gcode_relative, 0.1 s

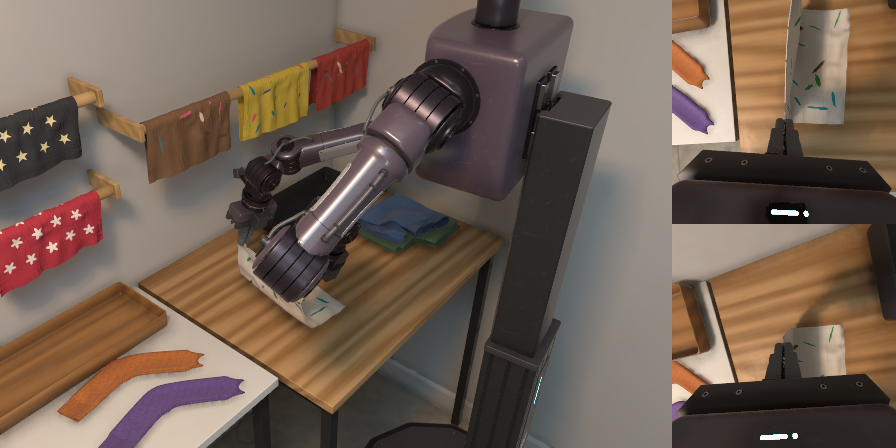R 576 82 934, 31 4 -95, -26 -96 -13, 2. L 340 148 934, 37 3 -93, -26 -96 -13, 1. Base. Camera -287 1061 1822, 44 -72 -54, -84 -53 3

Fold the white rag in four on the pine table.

T1 G91 G1 X-0.1 Y0.4 Z-0.9 A0.0 B0.0 C0.0 S0.0
T2 G91 G1 X0.7 Y0.4 Z-0.7 A0.0 B0.0 C0.0 S0.0
